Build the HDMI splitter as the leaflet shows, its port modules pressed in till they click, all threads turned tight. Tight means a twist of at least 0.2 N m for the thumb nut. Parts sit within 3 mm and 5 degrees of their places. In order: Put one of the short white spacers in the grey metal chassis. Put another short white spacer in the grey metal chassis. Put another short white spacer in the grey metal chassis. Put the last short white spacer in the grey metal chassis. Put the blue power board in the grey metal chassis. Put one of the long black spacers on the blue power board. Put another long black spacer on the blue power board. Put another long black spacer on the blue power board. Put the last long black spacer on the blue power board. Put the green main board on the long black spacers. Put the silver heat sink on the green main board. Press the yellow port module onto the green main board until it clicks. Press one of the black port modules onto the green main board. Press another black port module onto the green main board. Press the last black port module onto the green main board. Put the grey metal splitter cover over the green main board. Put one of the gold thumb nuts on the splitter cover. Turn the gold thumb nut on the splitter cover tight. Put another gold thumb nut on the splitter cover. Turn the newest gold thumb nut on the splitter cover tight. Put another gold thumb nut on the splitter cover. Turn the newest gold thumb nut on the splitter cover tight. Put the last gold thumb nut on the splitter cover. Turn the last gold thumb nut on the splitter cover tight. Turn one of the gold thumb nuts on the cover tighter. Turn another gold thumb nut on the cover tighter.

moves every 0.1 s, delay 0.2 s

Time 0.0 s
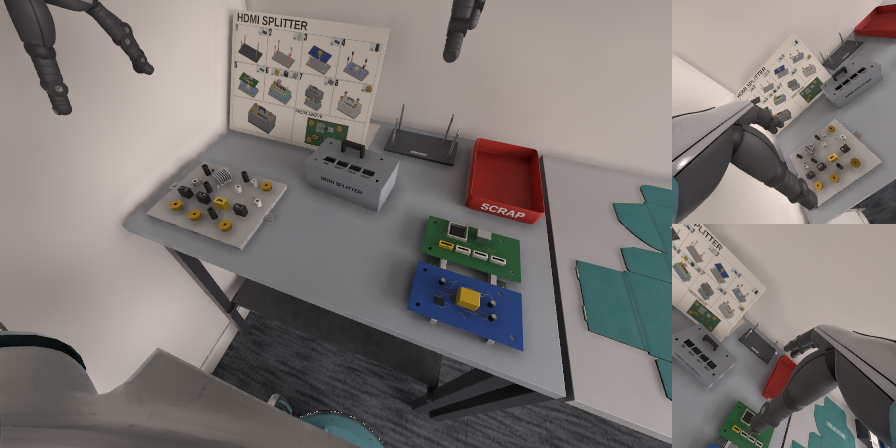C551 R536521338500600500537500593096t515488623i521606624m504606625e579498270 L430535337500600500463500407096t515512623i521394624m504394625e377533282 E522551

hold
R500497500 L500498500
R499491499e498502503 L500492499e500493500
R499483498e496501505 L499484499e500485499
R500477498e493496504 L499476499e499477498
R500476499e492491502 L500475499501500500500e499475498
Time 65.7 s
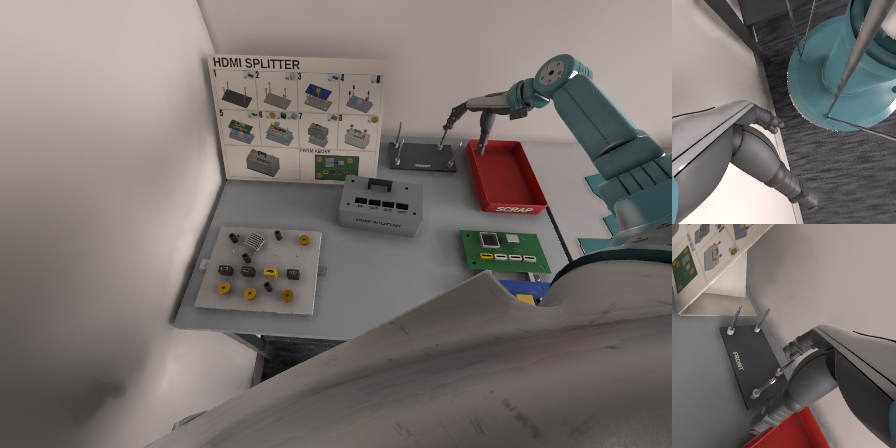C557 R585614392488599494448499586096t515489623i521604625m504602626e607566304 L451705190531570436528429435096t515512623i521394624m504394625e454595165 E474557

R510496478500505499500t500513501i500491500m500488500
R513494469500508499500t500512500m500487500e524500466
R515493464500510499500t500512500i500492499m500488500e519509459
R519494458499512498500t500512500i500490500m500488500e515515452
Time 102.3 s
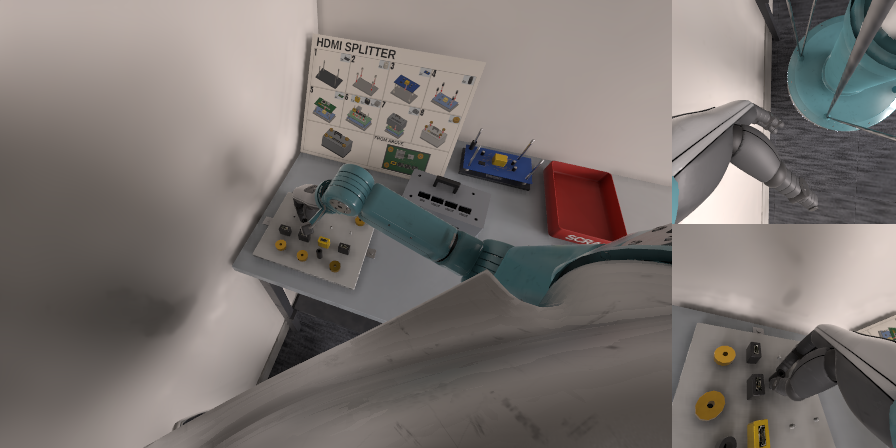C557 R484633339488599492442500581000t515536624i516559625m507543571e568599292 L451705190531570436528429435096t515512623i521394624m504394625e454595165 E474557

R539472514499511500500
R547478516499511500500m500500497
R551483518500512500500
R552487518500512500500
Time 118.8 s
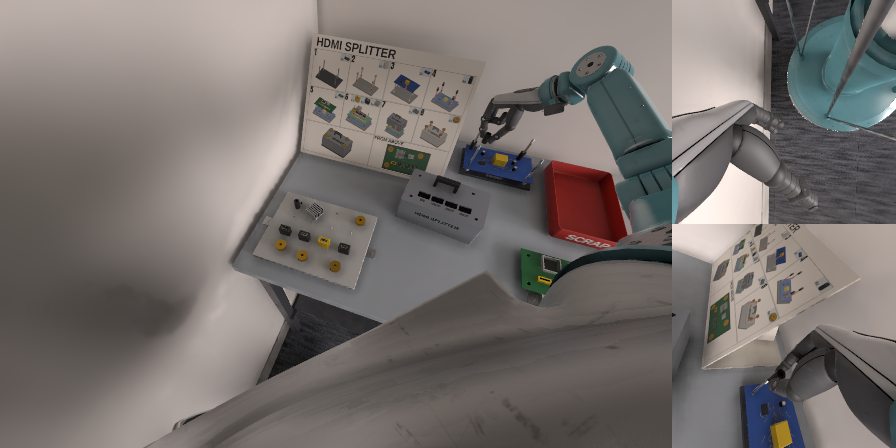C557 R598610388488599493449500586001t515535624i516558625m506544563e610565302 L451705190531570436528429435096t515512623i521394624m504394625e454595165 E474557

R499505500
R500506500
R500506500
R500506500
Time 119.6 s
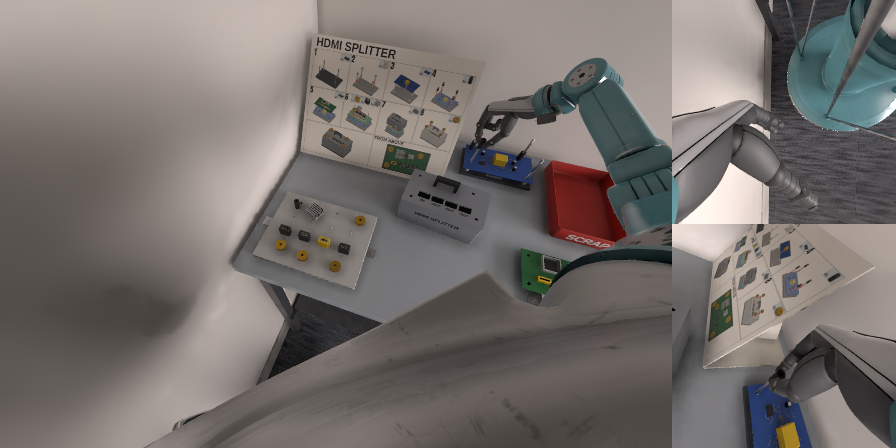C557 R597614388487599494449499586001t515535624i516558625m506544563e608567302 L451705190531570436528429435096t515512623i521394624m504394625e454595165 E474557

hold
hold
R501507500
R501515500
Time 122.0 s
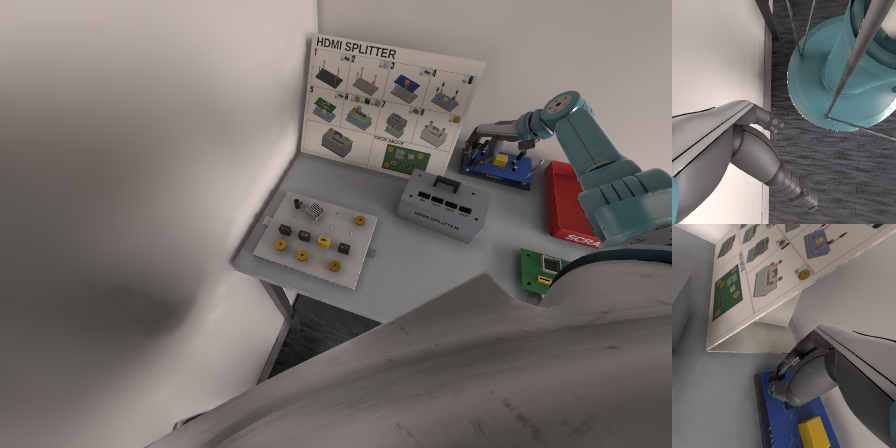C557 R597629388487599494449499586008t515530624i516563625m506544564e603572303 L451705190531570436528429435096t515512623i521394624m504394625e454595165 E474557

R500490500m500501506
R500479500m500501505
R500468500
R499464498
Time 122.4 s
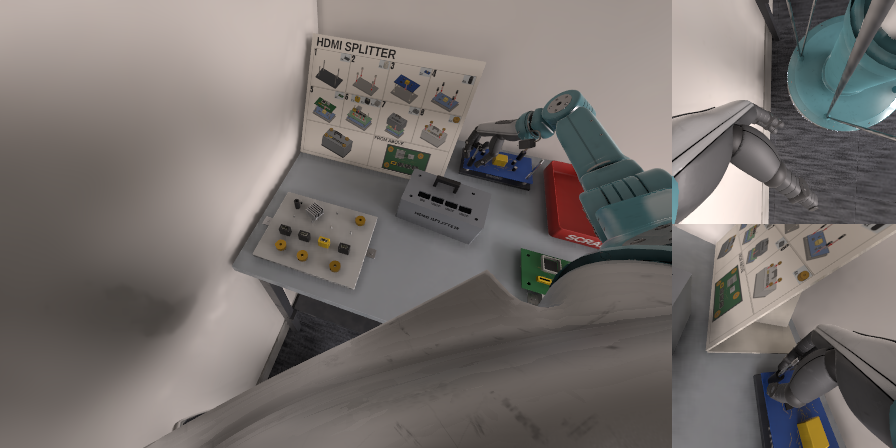C557 R597628388487599494449499586011t515528624i515566625m507542571e604572303 L451705190531570436528429435096t515512623i521394624m504394625e454595165 E474557

R493464490500501500500
R484468479
R470476473
R458483473
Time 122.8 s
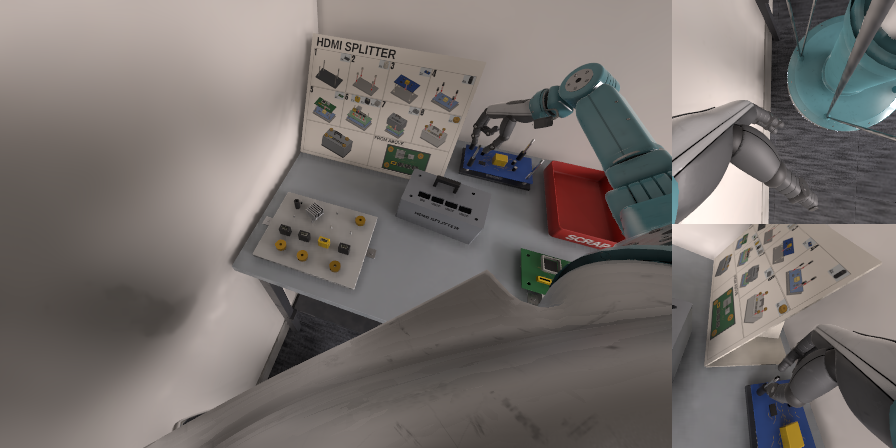C557 R596616388487599494450499586011t515528624i515566625m507543574e610568299 L451705190531570436528429435096t515512623i521394624m504394625e454595165 E474557

R450490475499501501500
R447493477
R446496480500501500500
R445497482500501500500
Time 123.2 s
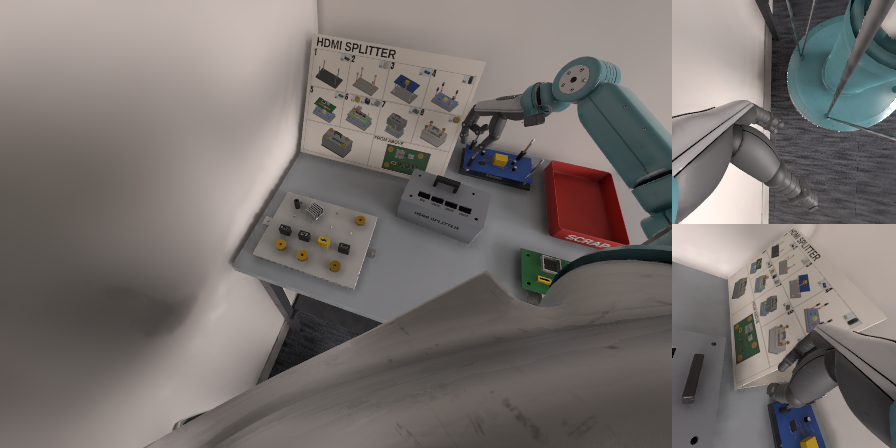C557 R580606376487599494451499587011t515528624i515566625m507543574e616568290 L451705190531570436528429435096t515512623i521394624m504394625e454595165 E474557

R445499483
R445501483499501501500
R445502485
R444503486500501501500
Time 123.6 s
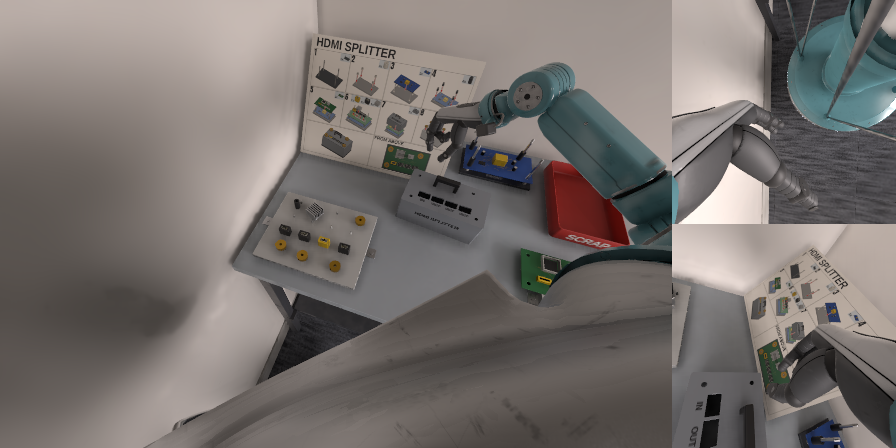C557 R557605368488599494452499588011t515528624i515566625m507543574e614571290 L451705190531570436528429435096t515512623i521394624m504394625e454595165 E474557

R444504487500501500500
R445505488500501500500
R445507489500501500500
R444509489500501500500
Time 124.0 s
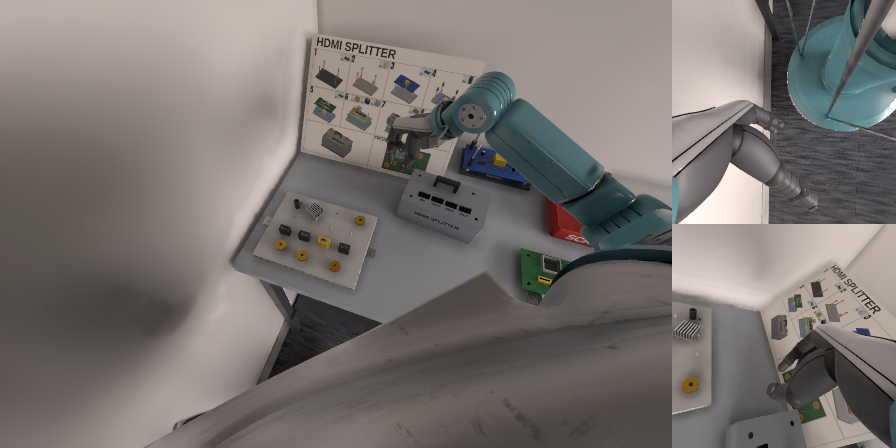C557 R533606361488599494454500589011t515528624i515566625m507543574e604578297 L451705190531570436528429435096t515512623i521394624m504394625e454595165 E474557

R444510491500501500500
R445511492500501501500
R445514494500501501500
R446516495500501500500
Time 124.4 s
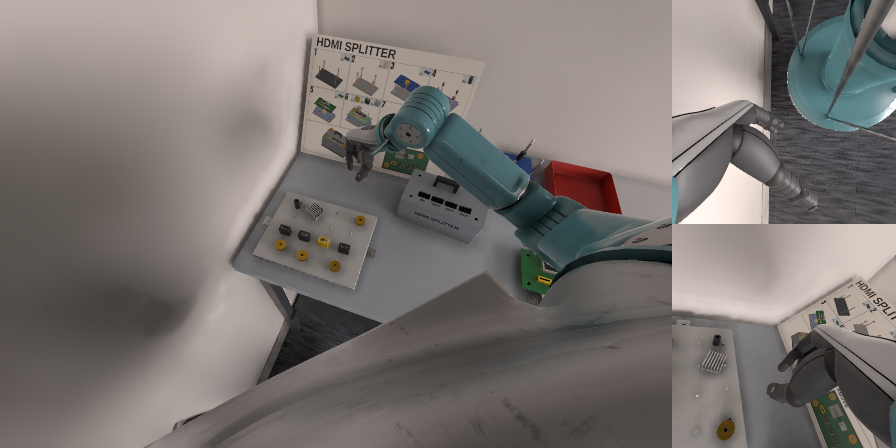C557 R510609357488599494455500589011t515528624i515566625m507543574e586587303 L451705190531570436528429435096t515512623i521394624m504394625e454595165 E474557

R452516497500501500500
R460516499
R471513501
R481509501500501500500
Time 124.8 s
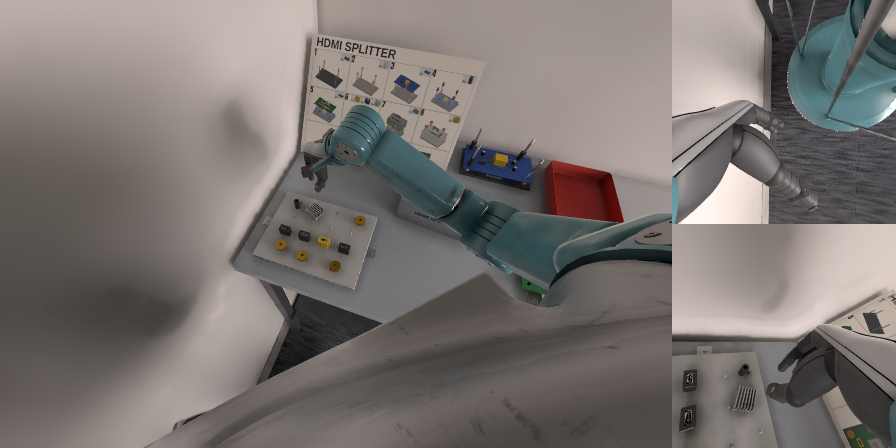C557 R488616355488599494457500590011t515528624i515566625m507543574e566592305 L452705190531570436528429435096t515512623i521394624m504394625e454595165 E474557

R491504500
hold
R500500500
hold
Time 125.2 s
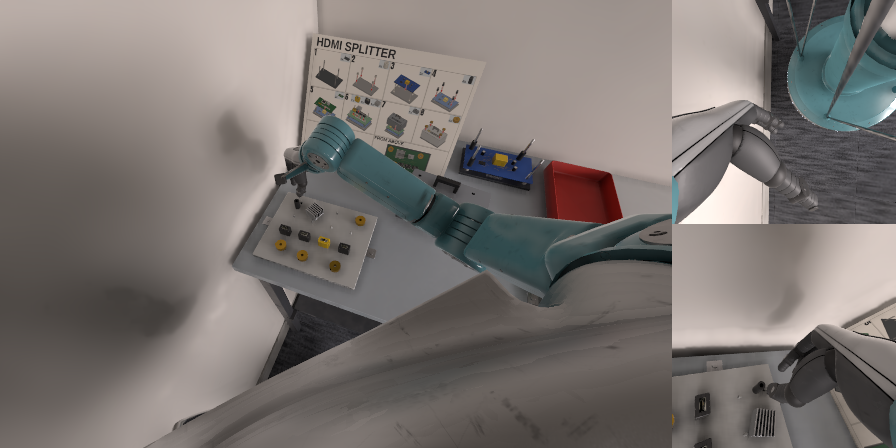C557 R479620355488599494457501590011t515528624i515566625m507543574e558593305 L452705190531570436528429435096t515512623i521394624m504394625e454595165 E474557

hold
hold
R499509498
R498518497
R498525496
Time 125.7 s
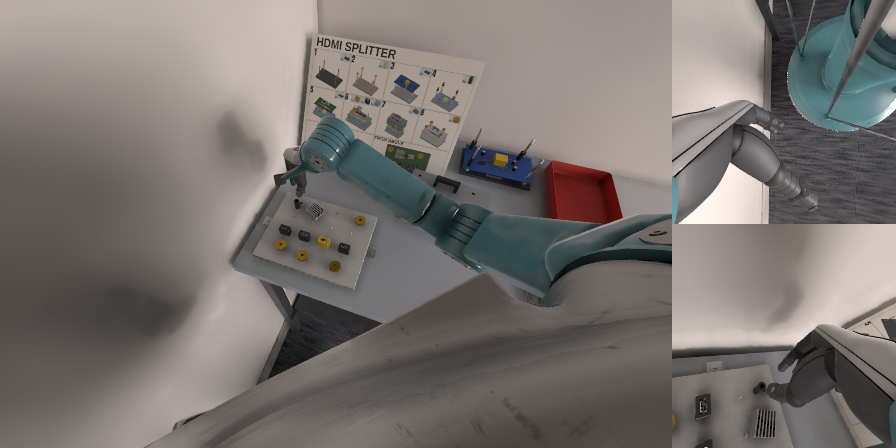C557 R478620355487599494457500590011t515528624i515566625m507543574e558593305 L451705190531570436528429435096t515512623i521394624m504394625e454595165 E474557

R499526498501500500500
R500523499
R500517500
R500508500
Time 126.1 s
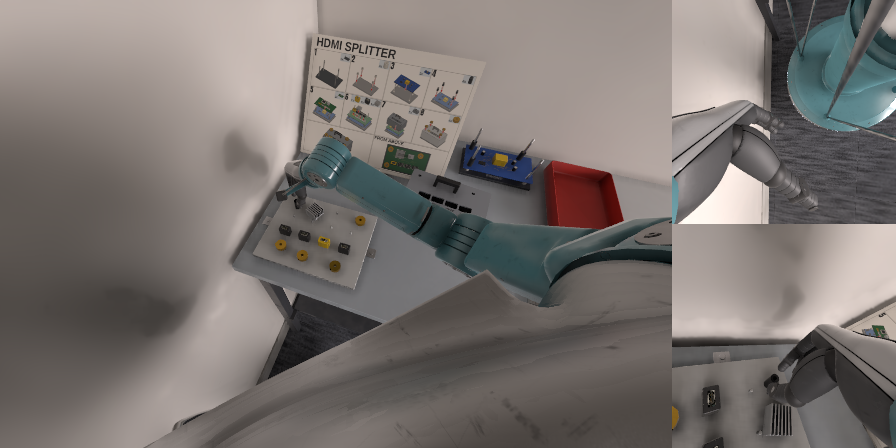C557 R478630354488599494457500590011t515528624i515566625m507543574e558595301 L451705190531570436528429435096t515512623i521394624m504394625e454595165 E474557

hold
hold
Rt500502500i500497500
Rt500504500i500495500
hold
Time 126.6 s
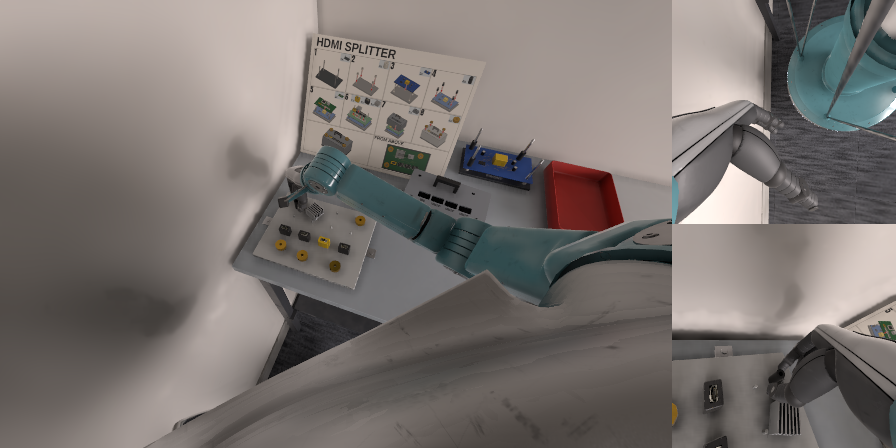C557 R478633354488599494457500590011t515528624i515566625m507543574e558596300 L451705190531570436528429435096t515512623i521394624m504394625e454595165 E474557

Rt500503500i501495500
Rt500503500i501495500
Rt500503500i501495500
Rt500501500
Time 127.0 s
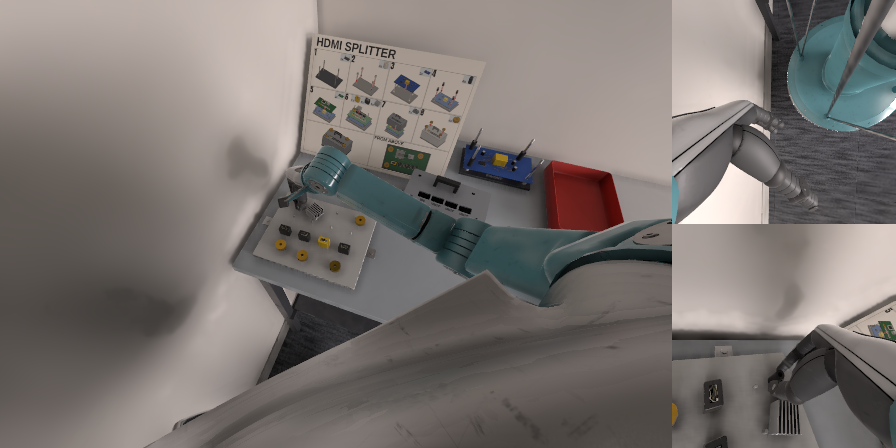C557 R478633354488599494457500590005t515532624i516560626m507543574e558596300 L451705190531570436528429435096t515512623i521394624m504394625e454595165 E474557

Rt500502499i500496498
Rt501507498i501493497m500500497
R500501500t501509497i501492497
R500499500m500500497
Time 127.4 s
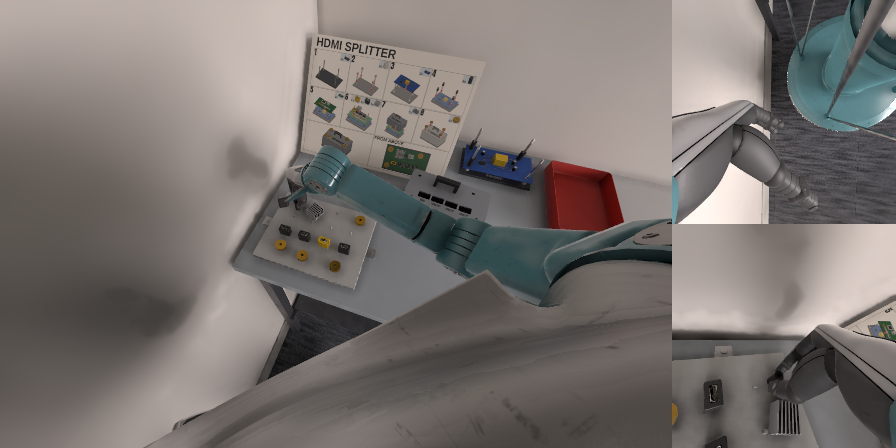C557 R478633354488599494457500590003t515532624i516558625m507544574e558596300 L451705190531570436528429435096t515512623i521394624m504394625e454595165 E474557

R500490500t501509498m500500497
R502480500t500505499i500495499m500500497
R513472502500501500500t500503499i500497499m500500497
R527468504500502500500m500500497
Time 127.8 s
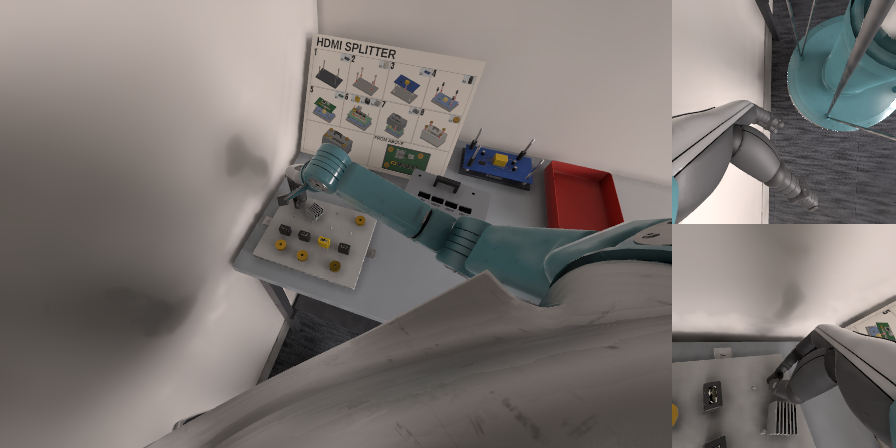C557 R478631354487599494457500590002t515534624i516557625m507544570e558596300 L451705190531570436528429435096t515512623i521394624m504394625e454595165 E474557

R541471506500503500500i501496498
R549478506500503500500t501505499i501495498
R552484507499503500500t501506498i501494498m500501498
R553487508499504500500t501508498i501493498m500501498
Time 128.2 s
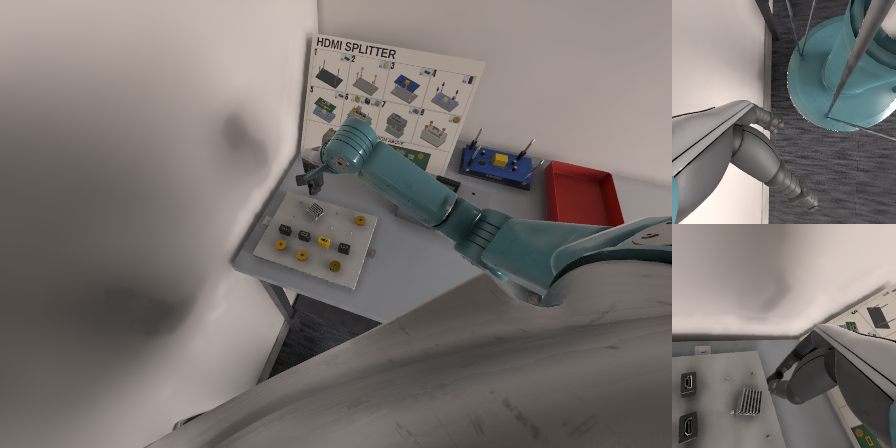C557 R491619356487599495460499592003t515533624i516558625m507544567e566594302 L452705190531570436528429435096t515512623i521394624m504394625e454595165 E474557

R554489508500504500500i501492498m500501497
R555491507500503500500t500505499i500495499
R555492507500503499500t500503499i500497499m500499500
R554493507500504499500m500499502
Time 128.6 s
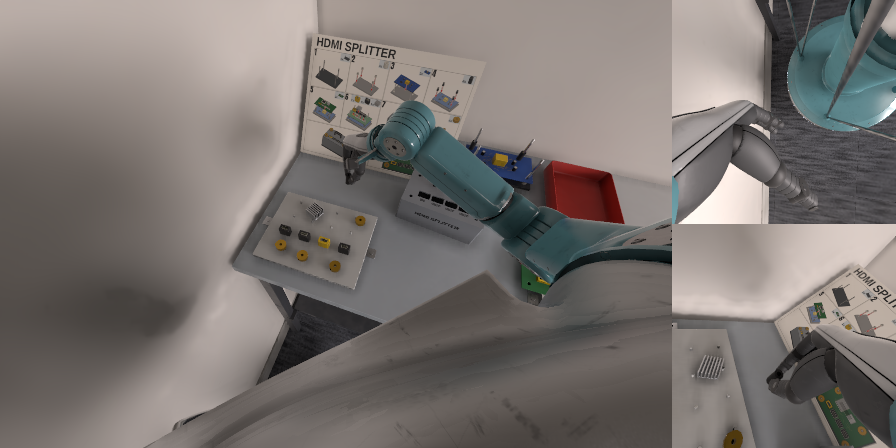C557 R513613359486599496465499594002t515534624i516557625m507545564e584590300 L452705190531570436528429435096t515512623i521394624m504394625e454595165 E474557

R554494508500504500500
R555495508499503500500m500500502
R555495508499503500500t500504499i501496499
R555496507500504500500t500505499i501494498m499500500
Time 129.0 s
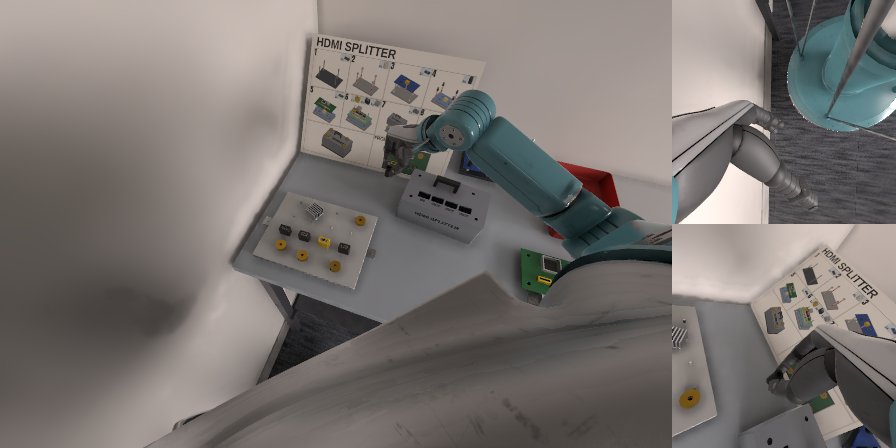C557 R536610362486599496470499595002t515533624i516558625m507544565e601582294 L451705190531570436528429435096t515512623i521394624m504394625e454595165 E474557

R555497507500504499500t500506499i501493498m500500498
R555497507500503499500t501508498
R555497508500503500500t501509498i501492498m500501498
R555498508500504500500t501509497i501492497m500501498
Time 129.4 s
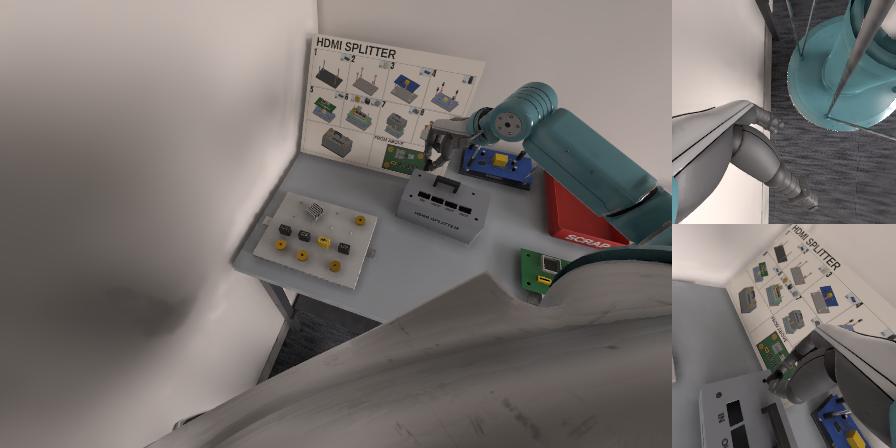C557 R557609365486599496474500597002t515533624i516557625m506544566e614573286 L451705190531570436528429435096t515512623i521394624m504394625e454595165 E474557

R555498508500504499500i502490497
R555498507500504499500t501509498
R555499507500504500500
R555500507500503500500
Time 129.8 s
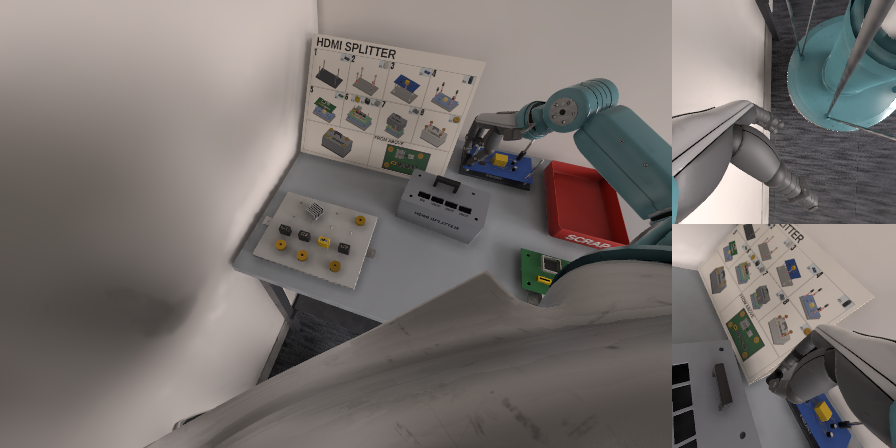C557 R580607368486599497479500598002t515534624i516557625m507545563e619569279 L451705190531570436528429435096t515512623i521394624m504394625e454595165 E474557

R555500508500503499500
R555500508500504499500
R555500508500504499500
R554500507500503499500
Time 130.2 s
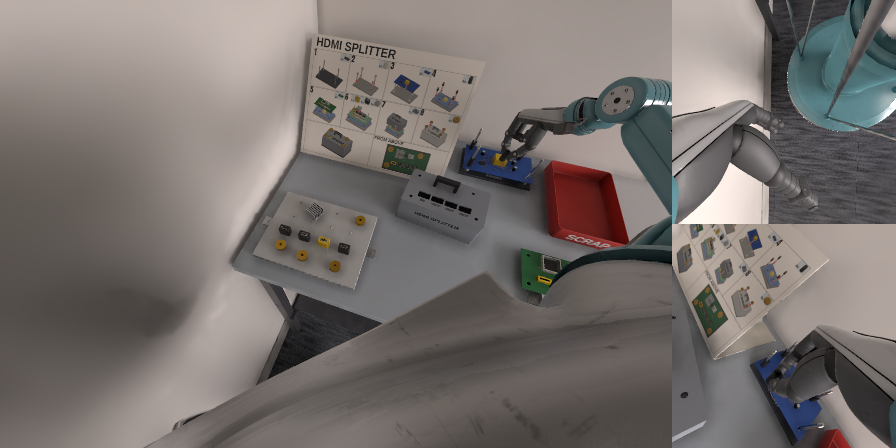C557 R603607371486599498483500599002t515534624i517557625m507545563e621568278 L451705190531570436528429435096t515512623i521394624m504394625e454595165 E474557

R548501507500503499500
R540503505500503500500
R528504504
R516506502500501499500
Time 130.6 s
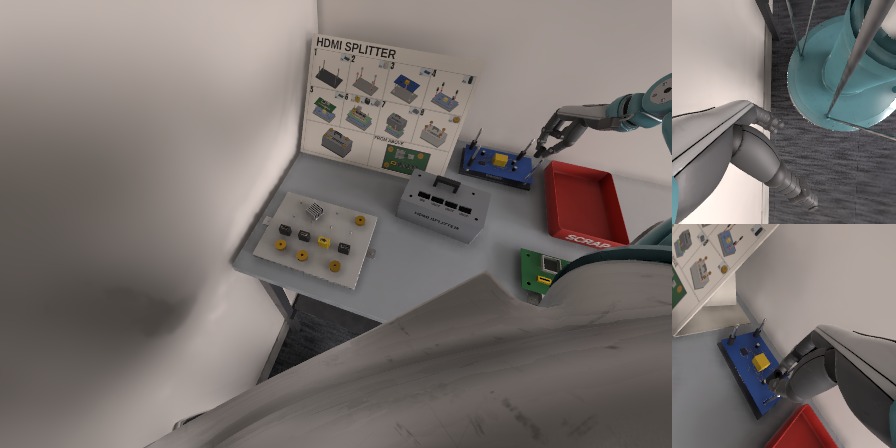C557 R628607374486599499489500599002t515534624i517557625m507545563e621564282 L451705190531570436528429435096t515512623i521394624m504394625e454595165 E474557

R507505501
Rt501507498i500494498
Rt501504499i500497499m500499501
Rm500499502
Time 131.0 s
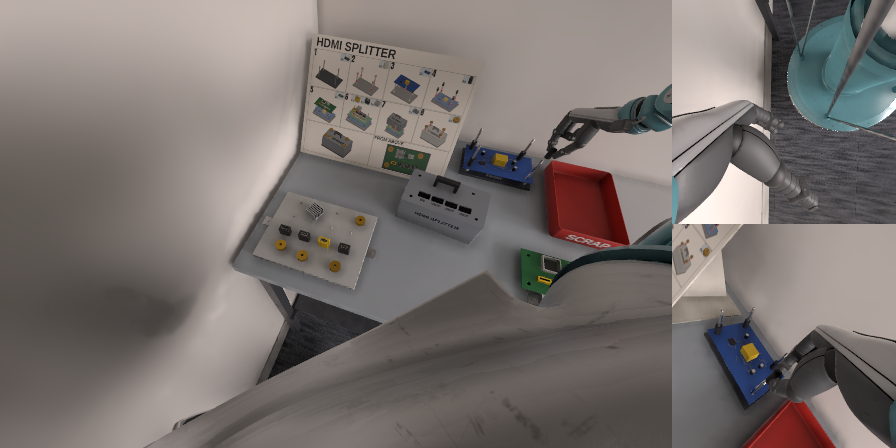C557 R634609375486599499490500600002t515534624i517557625m507545563e620563285 L451705190531570436528429435096t515512623i521394624m504394625e454595165 E474557

Rm500499503
R499502501
R498504502501500500500
R497505502
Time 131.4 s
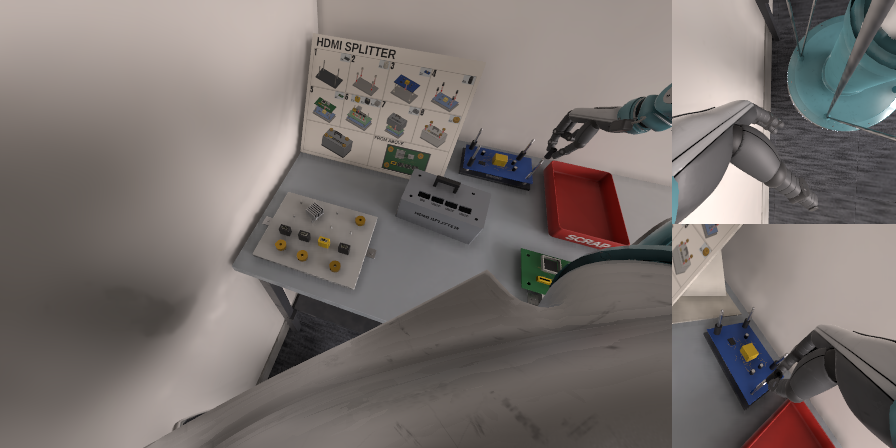C557 R634609375486599499490500600002t516534624i516558626m507544565e620563285 L451705190531570436528429435096t515512623i521394624m504394625e454595165 E474557

R498506501
R499506500
R500506500
R500506500
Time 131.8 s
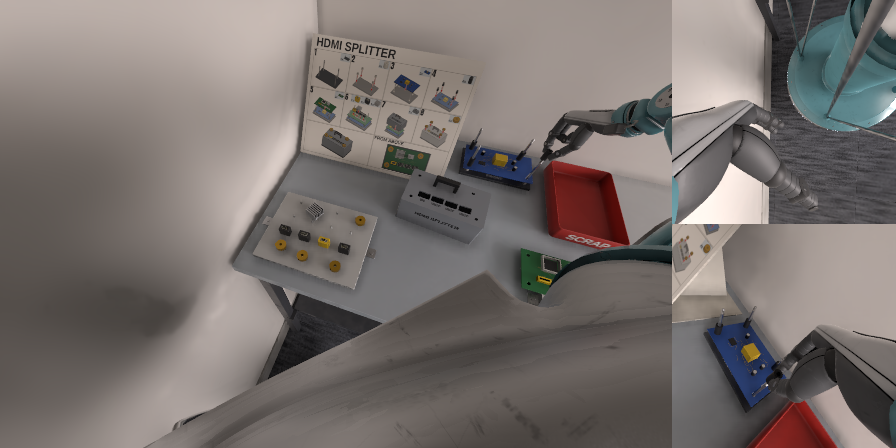C557 R633612376486599500490499600002t516534624i516558626m507544566e620564286 L451705190531570436528429435096t515512623i521394624m504394625e454595165 E474557

R500506500
R500506500
R500505500
R500503500
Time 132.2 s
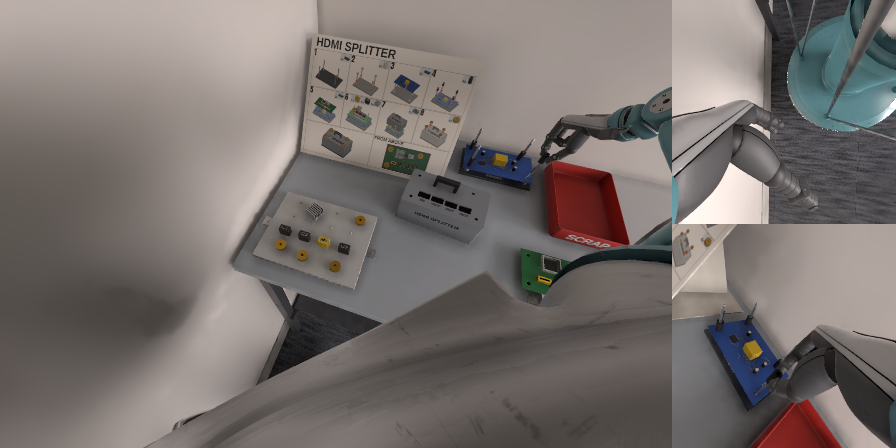C557 R633614376486599500490499600002t516534624i516558626m507544566e619565286 L451705190531570436528429435096t515512623i521394624m504394625e454595165 E474557

hold
hold
R500508500
R500516500
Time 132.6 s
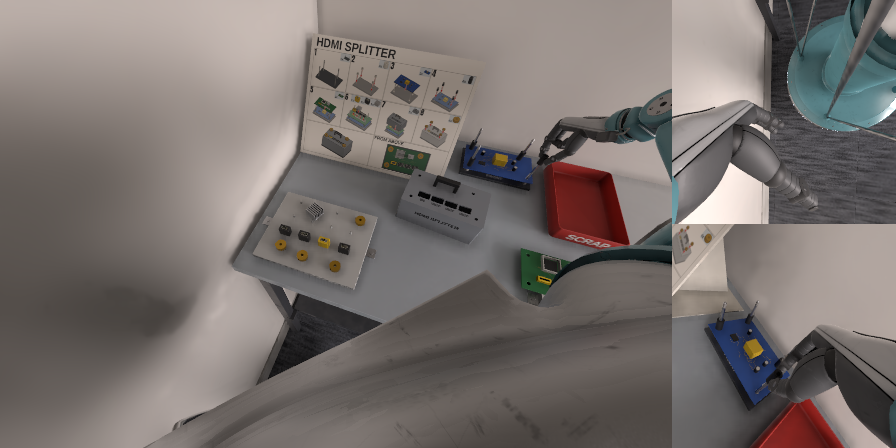C557 R633615376486599500490499600002t516534624i516558626m507544566e619565286 L451705190531570436528429435096t515512623i521394624m504394625e454595165 E474557

R500522501
R500523501
R500521500
R500517500
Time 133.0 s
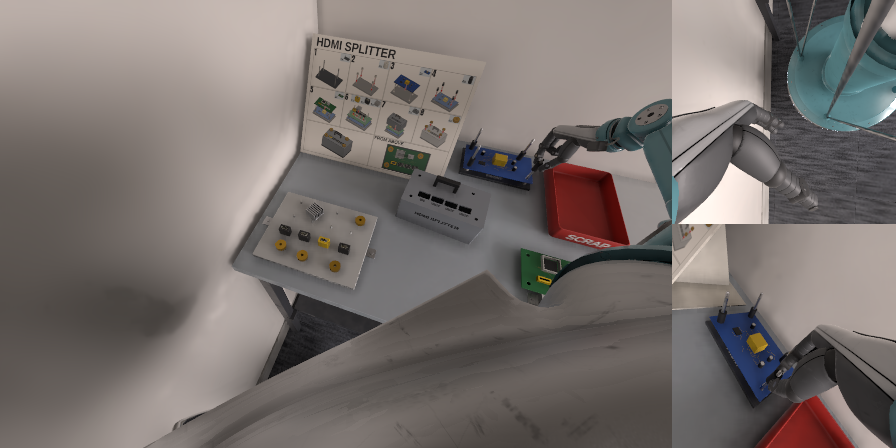C557 R633622376486599499490499600002t516534624i516557626m507544566e617567287 L451705190531570436528429435096t515512623i521394624m504394625e454595165 E474557

R500512500
R500509500
R500505500
hold
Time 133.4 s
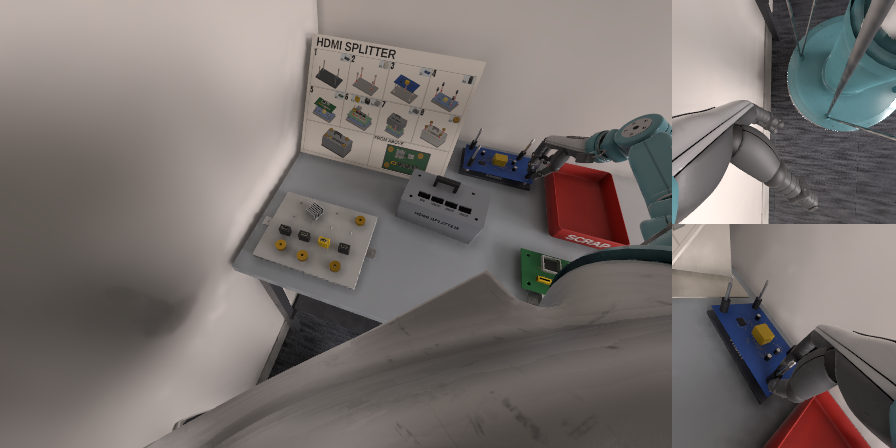C557 R633629376486599500490499599002t516534624i516557625m507544566e615570289 L451705190531570436528429435096t515512623i521394624m504394625e454595165 E474557

R500501500m500500501
hold
Rt500504499i500497499
Rt500501500i500499500
Rt500499500i500501500m500500499
Rt500498500i500501500
Rt500498500i500502500
Rt500497500i500503500
Rt500495500i499507500m500500501
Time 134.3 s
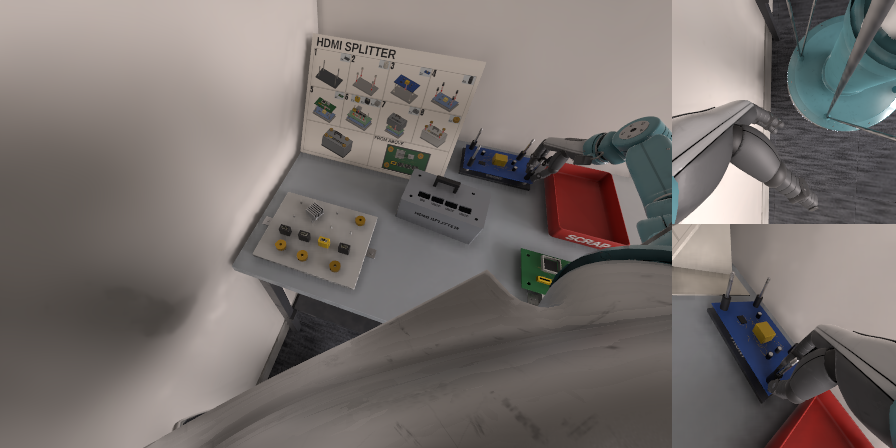C557 R633629376486599500490499600004t515532625i516558626m507544566e615570289 L451705190531570436528429435096t515512623i521394624m504394625e454595165 E474557

Rt500497500m500499505
Rt500498500
Rm499500505
R500498500m499501503
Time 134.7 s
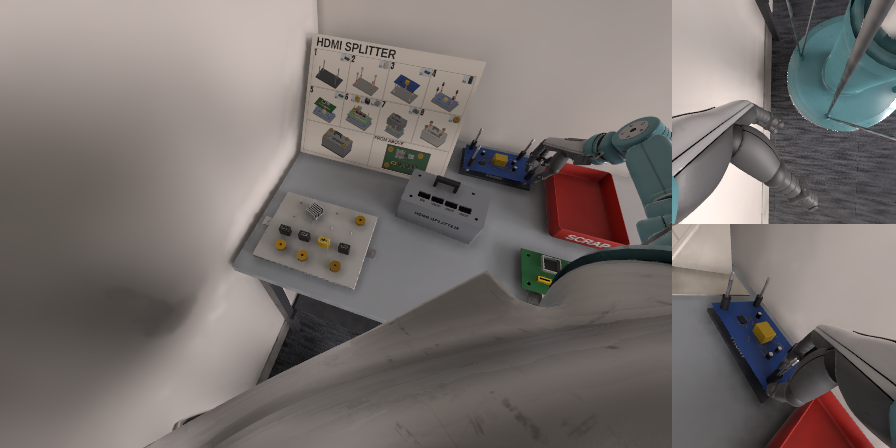C557 R633630376486599500490499600011t515528625i515565626m507543569e614570289 L451705190531570436528429435096t515512623i521394624m504394625e454595165 E474557

R500492500m500500502
R500484500m500500502e508491495
R500475500m500500502
R500469500
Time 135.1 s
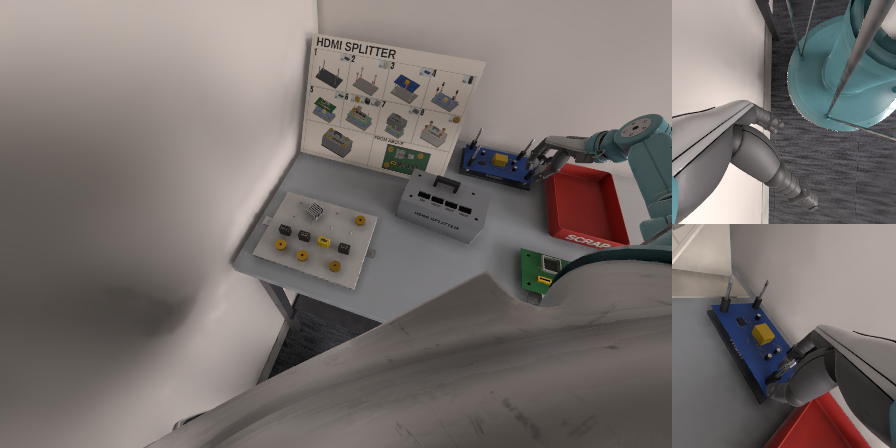C557 R633627376486599500490499600012t515528624i515566626m506543572e615570289 L451705190531570436528429435096t515512623i521394624m504394625e454595165 E474557

R500468500
R500471500500500501500
R500479500
R500487500
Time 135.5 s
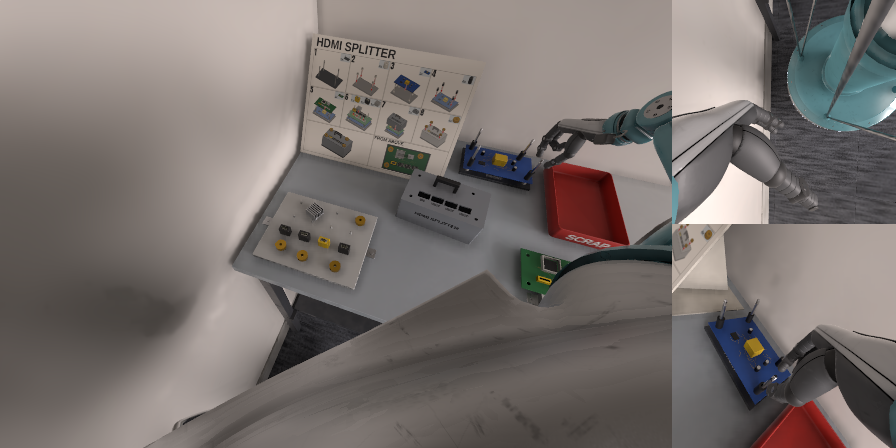C557 R633616376486599500490499600012t515528625i515566626m506543574e619565286 L451705190531570436528429435096t515512623i521394624m504394625e454595165 E474557

R500494500
hold
hold
R500500500
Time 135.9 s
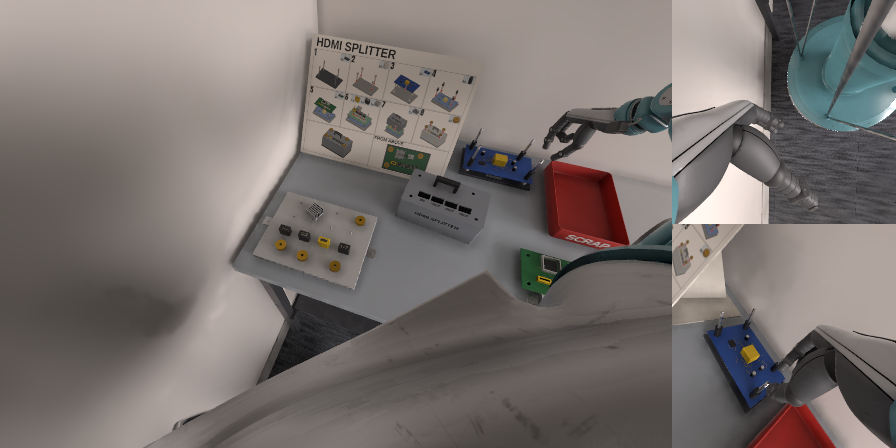C557 R633610376486599500490499600012t515528625i515566626m506543574e621563285 L451705190531570436528429435096t515512623i521394624m504394625e454595165 E474557

hold
Rt500496501i500506501m500500504
Rt500484502i500519502m499505523
Rt500470501i502531501m498528544
Rt500466498i503530498m497552544
Rt500474496i506522496m499552527
Rm500538508
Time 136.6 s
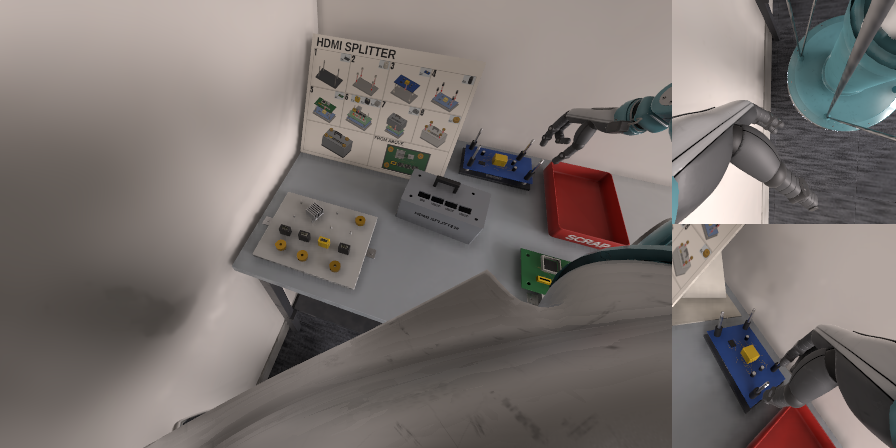C557 R633610376485599500490499600038t515513627i515584628m505548598e621563285 L451705190531570436528429435096t515512623i521394624m504394625e454595165 E474557

Ri503506498m501519500
Rm500509500
hold
R500501497500501500500t500509501i500497500m500494500
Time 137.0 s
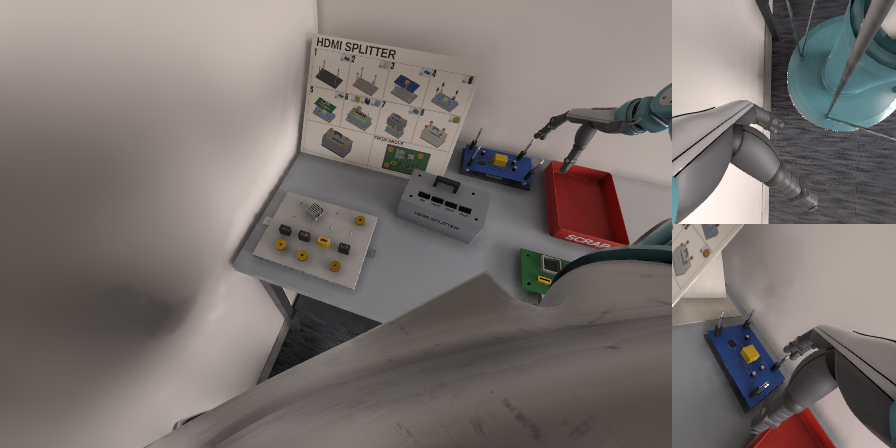C557 R633610376485599500490499600096t515488623i521604625m504603625e621563285 L451705190531570436528429435096t515512623i521394624m504394625e454595165 E474557

R500502489500502499500t500515502i500492500m500488500
R500503478500504499500t500516501i500491500m500488500
R500504465500506498500t500513500m500488500
R499506456499508497500t500511500i500493499m500488500
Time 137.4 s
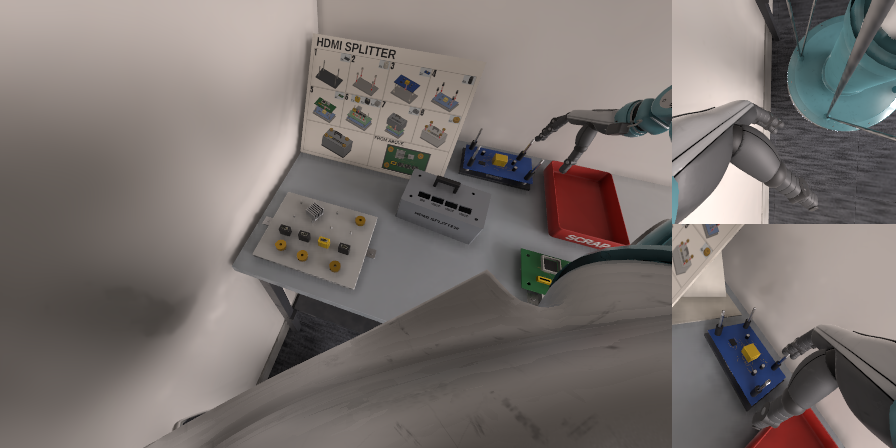C557 R633610374486599500492499600089t515495624i521598627m504600625e621564283 L451705190531570436528429435096t515512623i521394624m504394625e454595165 E474557

R500507451499509497500t500513500i500491499m500488500
R500506450499510497500t500513500i500490500m500488500
R500506449499510497500t500511500i500488500m500488500
R499507449499509497500t500509500i500488500m500488500
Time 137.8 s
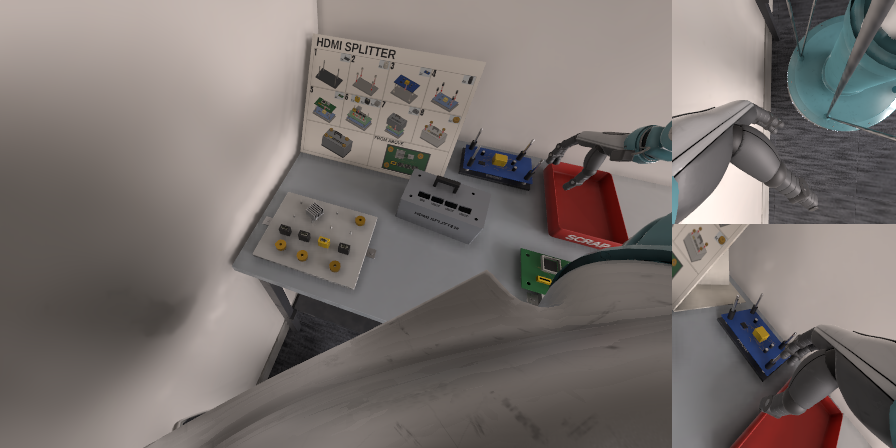C557 R633613357490599501502499600060t515511624i521587625m504585625e622571264 L451705190531570436528429435096t515512623i521394624m504394625e454595165 E474557

R499507449499509497500t500502500i500488500m500495500
R499507449499509498500t500502500i500495500m500495500
R499507450499509498500t500499500i500499500m500499500
R499507453499509497500t500505499i500498499m500497499
